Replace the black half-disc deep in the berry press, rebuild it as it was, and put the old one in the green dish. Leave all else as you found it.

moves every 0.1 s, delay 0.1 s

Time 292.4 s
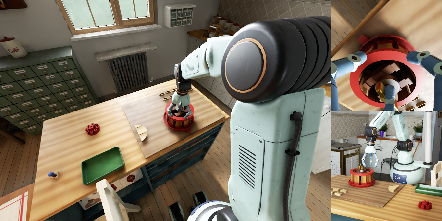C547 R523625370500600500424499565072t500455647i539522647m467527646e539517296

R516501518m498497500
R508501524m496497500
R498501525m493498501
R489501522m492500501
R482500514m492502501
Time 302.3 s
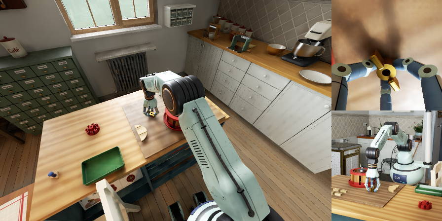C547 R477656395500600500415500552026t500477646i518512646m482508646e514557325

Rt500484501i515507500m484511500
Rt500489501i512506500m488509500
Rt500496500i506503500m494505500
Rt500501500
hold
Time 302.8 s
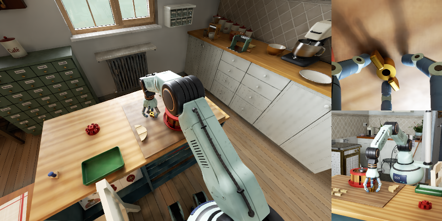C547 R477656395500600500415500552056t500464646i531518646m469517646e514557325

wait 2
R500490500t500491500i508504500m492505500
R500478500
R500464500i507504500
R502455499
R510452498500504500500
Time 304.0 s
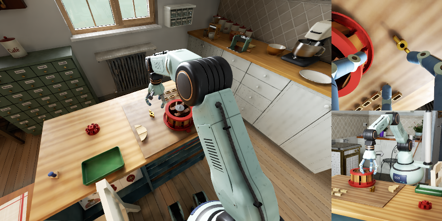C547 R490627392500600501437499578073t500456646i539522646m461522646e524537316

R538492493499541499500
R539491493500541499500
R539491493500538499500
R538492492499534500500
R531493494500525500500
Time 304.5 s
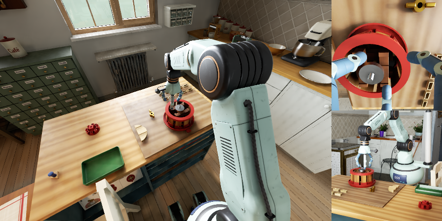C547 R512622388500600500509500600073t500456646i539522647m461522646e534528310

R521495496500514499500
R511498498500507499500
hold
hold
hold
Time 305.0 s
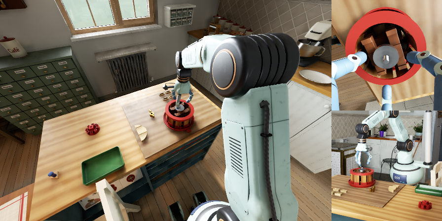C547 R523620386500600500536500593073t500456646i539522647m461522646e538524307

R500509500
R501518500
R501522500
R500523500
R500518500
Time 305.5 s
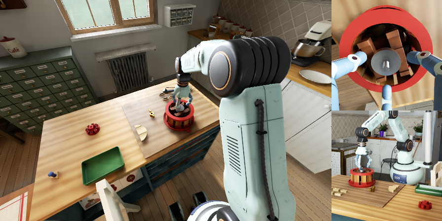C547 R523629386500600500535500594073t500456646i539522647m461522646e537527310

R500512500
R500506500
R500502500
Rm500500501
R500502500499500501500
hold
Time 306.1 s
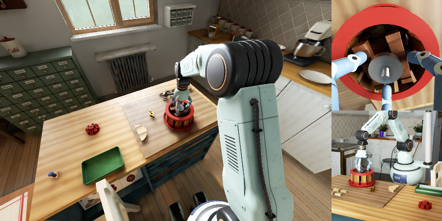C547 R523632387501600500535499594073t500456646i539522646m461522646e537528311

Rm499501501
Rt500505500i496498500m504498501
hold
Ri496498500
Rt500505500i496498500m504498500
Rt500505500i496497500m504498500
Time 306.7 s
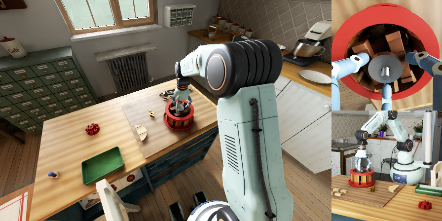C547 R523632387501600500535500594067t500460646i535520647m462521646e537528311

Ri496497500
Rt500501500i500499500m500500501
Rt500503499i495497498m506497499
Rt500509497i488493496m512493497
R500501499t500515496i481489494m520489494
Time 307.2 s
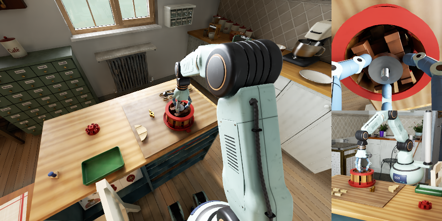C547 R523632387500600500535500594061t500464646i533519646m464521647e537528311

Rt500515495i480488493m517490494
Rt500516495i482490494m516490495
Rt500516495
hold
Rm515489494
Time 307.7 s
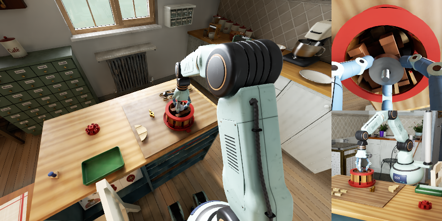C547 R523632386500600500535500594047t500468645i527515645m472517645e537528311

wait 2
R501490500
R499479500
R493469498500502500500
R484467495500508500500
R470484490500522500500i485490494m516487493
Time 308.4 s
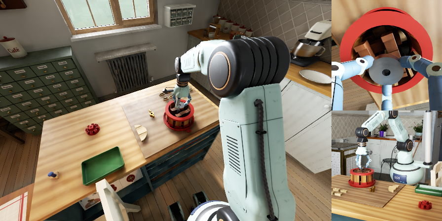C547 R522624386500600500536500593047t500469646i525516645m471517645e537526308

R461504487500536500500
R460512487500542500500
R464512488500543500500
R466512488500544500500
R465514488499544500500
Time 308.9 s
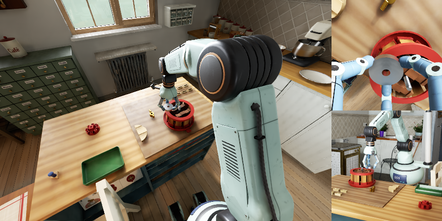C547 R503624380500600500584500554047t500469646i525515645m471516645e531525305

R464521488500543500500
R464529488500540500500
R470541489500526501500
R480548493
R490545496500502500500
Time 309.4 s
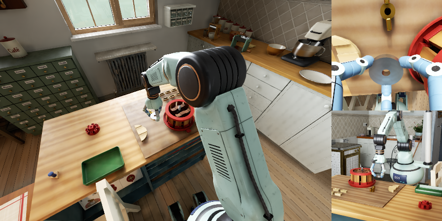C547 R483642373500600500599500484047t500469646i525515645m471516645e519534310

R497536498
R500524499
R501515500
R500507500
R500501500
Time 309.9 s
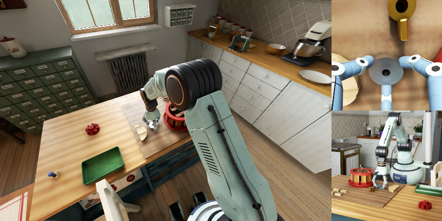C547 R481657372500600500599500483047t500469646i525516645m471516645e516540314

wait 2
R500501500t500508498i493495497m508493497
Rt500499500i499500500m501500500
Rt500498500i502501500m498501500
R500501500500500500500t500496500i504502500m497502500
Rt500489500i512506500m491505500
Rt500486501i514507501m489507501
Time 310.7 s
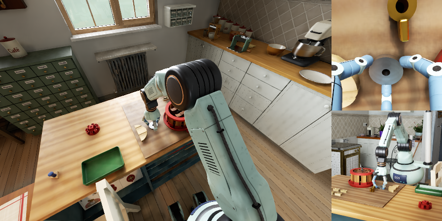C547 R481657372500600500599500484051t500467646i527516645m469518645e516539314

Rt500486501i515508501m488508501
Rt500493501i513507501m489507501
Rt500499500i510505501m491505501
Rt500502500m493504501
Rt500503500
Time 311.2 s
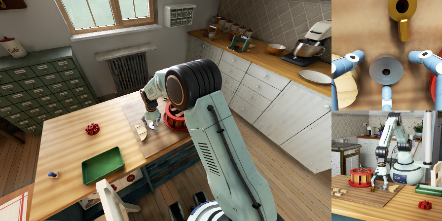C547 R481657372500600500599500483080t500452647i541524646m458525646e516539314

hold
Ri502501501m497502501
Ri501500501
Ri500500501m498501501
Ri499499501m499501500
Rm499500500
Ri498499500
Ri497499500m501500500
Ri497498500
Ri496498500m502500500
Ri495498500
Ri495497500m503499500
Ri494497500
Ri493497500m504499500
Ri492497499
Ri492496499m505499500
hold
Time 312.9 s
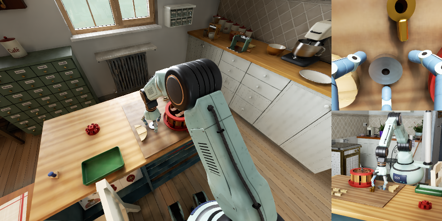C547 R481657372501600500599499483077t500455647i539523647m457524647e516539314

Rm504498500
Ri498499500m504498500
Ri499500500
hold
Ri500500501m505498500
R500496501i501501501
R500484501
R500475500i502501500m501499500
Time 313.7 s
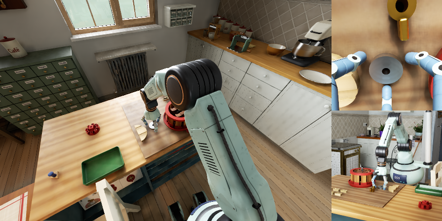C547 R481655372500600499599499484072t500455647i536521647m462523647e517538313

R500475500i502501500m499500500
R499482500
R500492500
hold
hold
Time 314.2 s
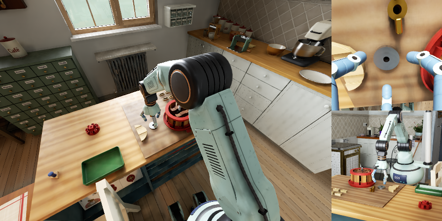C547 R481646372500600500599500484073t500455647i538522647m462523647e519534310

hold
Rt500498500i502501500m498501500
Rt500489502i510506502m490505502
Rt500476502i521512502m479512502
Rt500470501i528516500m472516500
Rt500474498i524514498m476514498
Rt500484497
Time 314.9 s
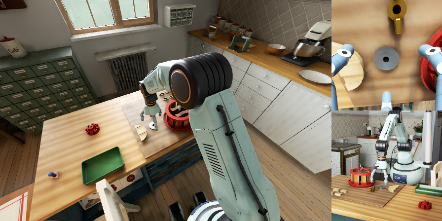C547 R481646372500600500599500484125t500429649i561535649m439535649e519534310

Rt500493498
Rt500497499
Rt500499500
hold
Rt500506501i497498500m504497501
Ri488493504m513492504
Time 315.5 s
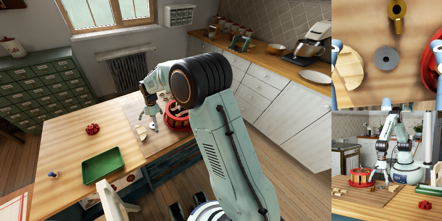C547 R481646372500600500599500484142t500418646i571541647m429541647e519534310

Ri488493504m513492504
Rt500506501i488493503m513493503
Rt500506501i491495501m509495501
Rt500507501i494496500m507496500
Rt500507500i494496499m506496499
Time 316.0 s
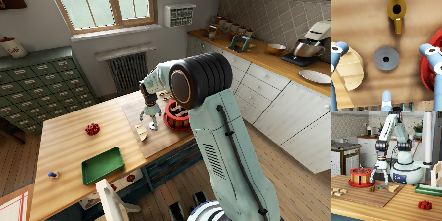C547 R481646372500600500599500484119t500427648i556533651m445532651e519534310

Rt500507500i494496499m506496499
Rt500507500i494496499m506497499
Rt500508499i493496498m506497498
Rt500509498i493496498m506497498
Rt500508498i494497498m506497498
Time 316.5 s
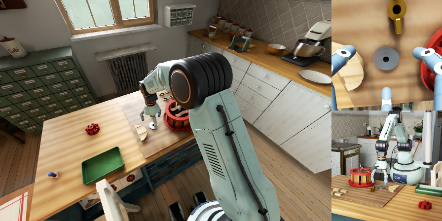C547 R481646372500600500599500484094t500440648i546526649m455526649e519534310

Ri495497498m505497498
R500495501t500507500i494497498m507496496
R501485501t500510500i489494489m511494489
R509477505500503500500t500511499i489494488m510494488
R519472512500508500500t500512493i491495487m504497493
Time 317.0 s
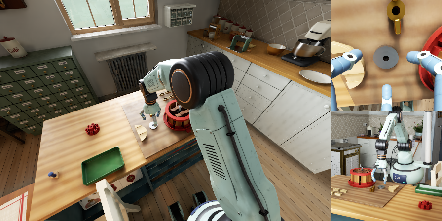C547 R482642373500600500599500483067t500452647i534519642m467519641e521532309

R529473519500517500500t500512489i497498494m503498494
R538480524500528500500t500511489i501500500m500500499
R543485527500535500500t500510497i493496497m509495494
R544486528500537500500t500498502i500500499m501500498
R541487526499535499500t500499499
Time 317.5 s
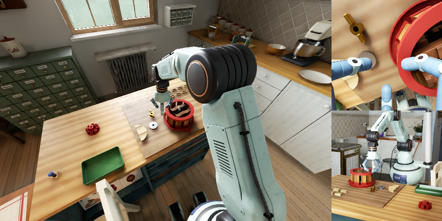C547 R501630385500600500580500440045t500469636i526515633m474515633e530530311

R537488523500529499500t500499497i503502500
R530491519500520499500
R521494513500512500500
R512497508500506500500t500501498
hold
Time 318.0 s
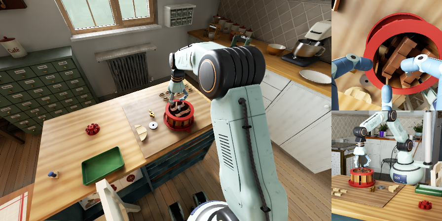C547 R517625395499600499549500413048t500468634i528516633m473516632e535533315

hold
hold
R500500500t500477509
hold
Rt500478508
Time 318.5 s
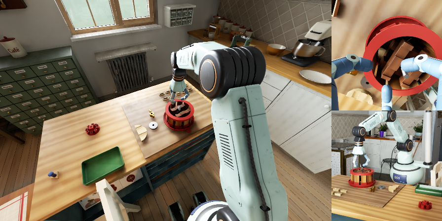C547 R518624396500600500548500412050t500465635i528516633m472516632e535533315

Rt500487504
hold
Rt500494502
Rt500494502
Rt500492502
Rt500493502
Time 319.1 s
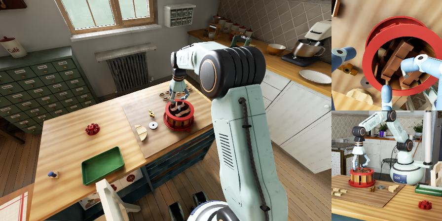C547 R518624396500600500548500412071t500434646i528516633m472516632e535533315

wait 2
R502508496
R503516493
R502519494t500499500
R502521497501499500500
R501518498
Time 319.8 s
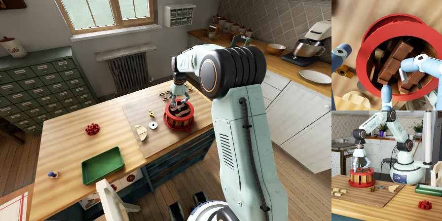C547 R519630394500600500548500412073t500431647i528516633m472516632e536533315

R500511499500500500500t500499500
R500506500
hold
R500500500
hold
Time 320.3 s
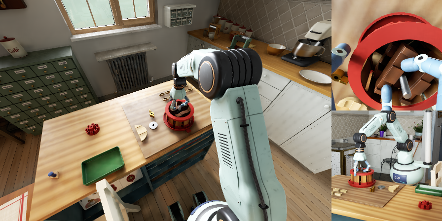C547 R519636393500600500549500413074t500429647i528516633m472516632e535534317

Ri497498502m503498502
hold
Ri497498502m503498502
Ri493496497m507496497
Ri493496497m507496497
Ri493496496m507496496
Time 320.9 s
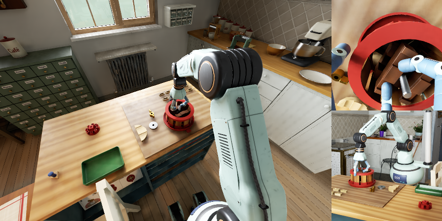C547 R519636393500600500549500413066t500429647i523513633m477513633e535534317

Ri493497496m507496496
hold
Rm507498497
Rt500502500
Rm507499497
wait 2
R499500502
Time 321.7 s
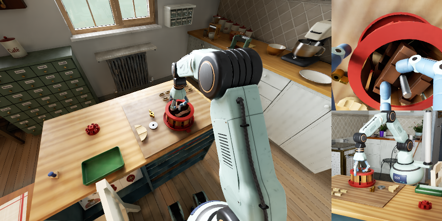C547 R519636393500600500549500413063t500431647i523511632m478510632e535534317

R498500504
R498500504
R498501504
hold
hold
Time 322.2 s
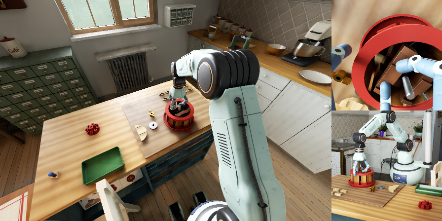C547 R518636395500600500549500413063t500431647i523511632m478510632e535535318

hold
hold
hold
hold
hold
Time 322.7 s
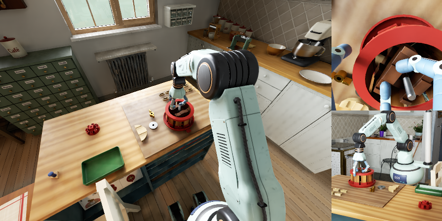C547 R518636395500600500549500413063t500431647i523511632m478510632e535535318

hold
hold
hold
R500493500
R500484500i496499498m504499498
R500473500
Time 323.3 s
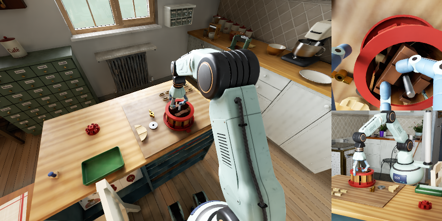C547 R518634395500600500549500413063t500431647i523511632m478510632e535535317

R499463499
R498454496
R495452490500496500500
R489474475500482500500
R483501462499468500500
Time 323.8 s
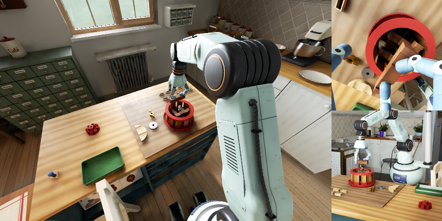C547 R516612391500600501554501416063t500431647i523510632m478510632e536528310

R482513460499460499500
R484515465500458500500
R485515468500458500500
R486515468499458500500
R485516467499457500500
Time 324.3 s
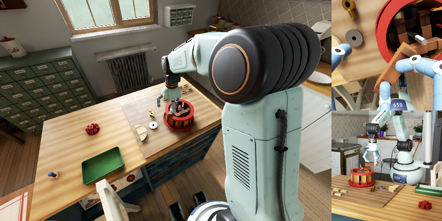C547 R506620369500600500599500485063t500431647i523510632m478510632e534518296

R485517466500458500500
R484522464500461501500
R484530464499466501500
R489542475499479500500
R495550488
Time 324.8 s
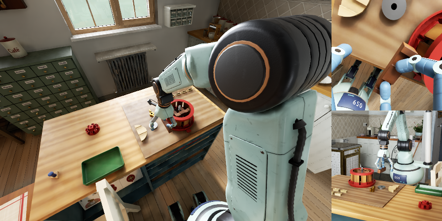C547 R498636352500600500588500548063t500431647i523510632m478510632e531517293

R499546497
R500536500
R500524500
R500515499
hold
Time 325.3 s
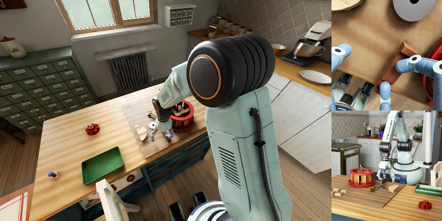C547 R498653351500600500588500548063t500431647i523510632m478510632e526524302

R500502500
hold
hold
Ri502501499m498501499
hold
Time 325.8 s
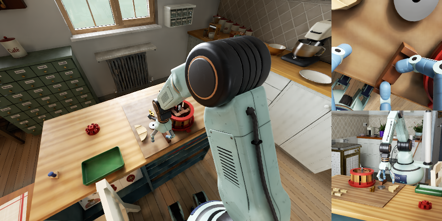C547 R498654351500600500588500548063t500431647i523510632m478510632e526524302

Ri503504502m497504502
Ri503505502m497505502
Rm497504502
Ri501501502m499502502
Ri499500501m501500501
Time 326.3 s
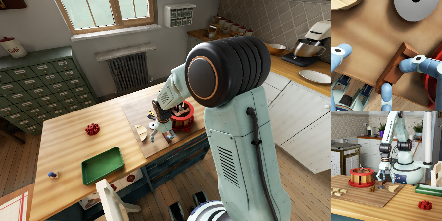C547 R498654351500600500588500548070t500431647i526515633m474515633e526524302

Ri498499501m502499501
Ri499499501m501499501
Rt500498500
hold
Rt500498500i500501502m500501502
R500499500
R500495500t500499500m499501502
R500491500i501501502
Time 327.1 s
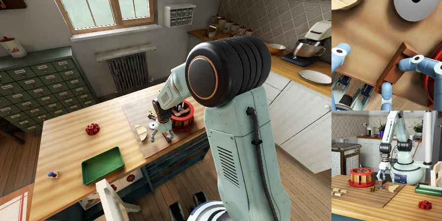C547 R498653351500600500588500548070t500429647i525515636m475515636e526524302

R500487500i502501502m498501502
R500486500t500499500
R500486500i502501502
R500488500i502501501m498501501
R500493500i502501501m498501501
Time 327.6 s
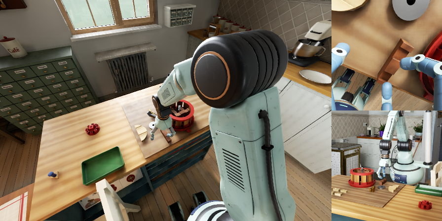C547 R498647351500600500588500548074t500428647i527516639m473516638e528521298

Ri502501501m498501501
Rm499501501
Rm499500501
R501498500t500514500i500500495m500500495
R502489501t500522500
R504479504500498500500t500521500i500499495m501500495
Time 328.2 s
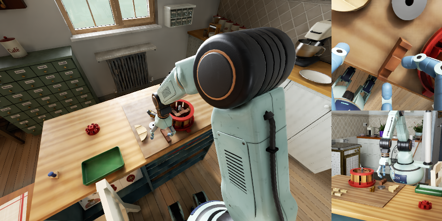C547 R498644351500600500588500548072t500434647i529517638m471517638e529520296

R512473511500489500500t500515499i499499496m501500496
R520472518500478500500t500511498
R524479521500468500500t500512493
R524486521500461500500t500511491
R523491520500458500500t500510489
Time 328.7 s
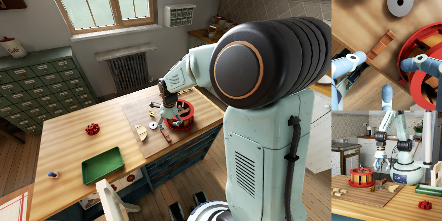C547 R506632358500600500569500572055t500457645i528516633m473516632e534517294

R522492519500457500500
R522492519500458500500t500504496m500499500
R522491520501458499500t500503501i494497498m505496498
R523490521501459499500t500499502i501500500m500500501
R524490521500461500500t500501499i499500500m501500500
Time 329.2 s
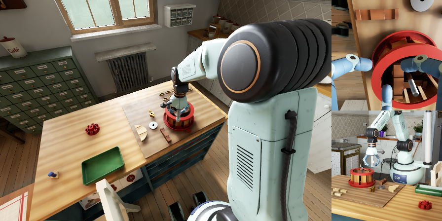C547 R520626370500600500488500599045t500468635i525515632m474515632e538518298

R520492517500471500500t500500497i503502501m497502501
R515495513500481500500
R508497507501491500500
hold
R500500500500500499500
